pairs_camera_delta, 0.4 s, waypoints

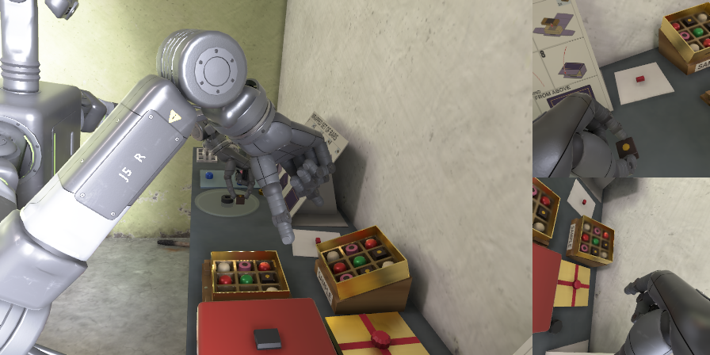R 47 46 499, 40 91 11, 42 -29 86, 72, tips 15 -12 123, 16 105 124, 6 44 75, -10 40 66, -21 39 60. L -72 47 1121, 0 100 -7, -99 -1 -14, 11, tips 15 -28 124, 16 -63 125, 6 -45 64, -10 -42 57, -21 -41 52. Base. Camera 542, 8 -93 -35

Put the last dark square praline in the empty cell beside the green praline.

R: position x=+0 y=+1 z=-1 rotation rx=+0.1 ry=+0.0 rz=+0.0 grip=-1 thumb thumb_x=+0 thumb_y=+0 thumb_z=+0 index index_x=+0 index_y=+0 index_z=+0 middle middle_x=+0 middle_y=-1 middle_z=+0 ring ring_x=+0 ring_y=+0 ring_z=+0 little little_x=-1 little_y=+0 little_z=+1 | L: position x=+21 y=+57 z=-146 rotation rx=+0.0 ry=-0.5 rz=-0.6 grip=-11 thumb thumb_x=+1 thumb_y=-6 thumb_z=-1 index index_x=+0 index_y=+6 index_z=-2 middle middle_x=+0 middle_y=+0 middle_z=+0 ring ring_x=+0 ring_y=+0 ring_z=+0 little little_x=+0 little_y=+0 little_z=+0 | base forward=+0 left=+0 turn_left=+0.0
